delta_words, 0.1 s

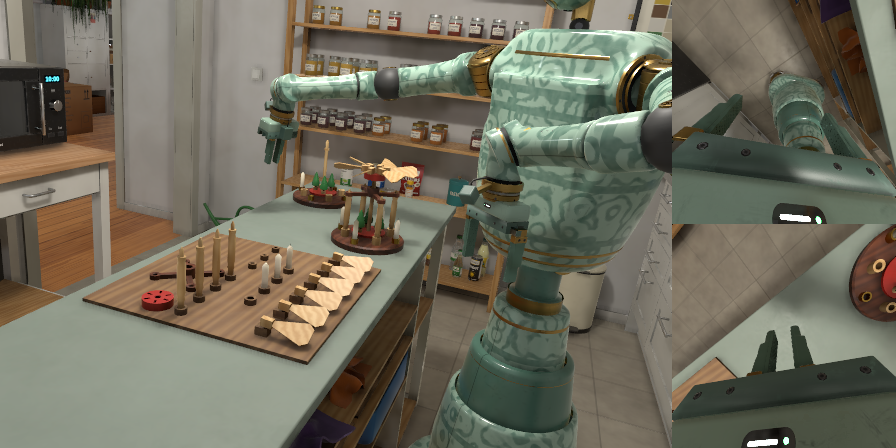R -155 335 1615, -15 98 14, 70 1 71, 20. L 308 344 937, 1 100 0, -39 0 92, 110. Base. Camera 504, 3 30 95, 100 -10 0

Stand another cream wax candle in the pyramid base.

R right 7 up 2 near 47 ccw 3 L right 0 B500500500
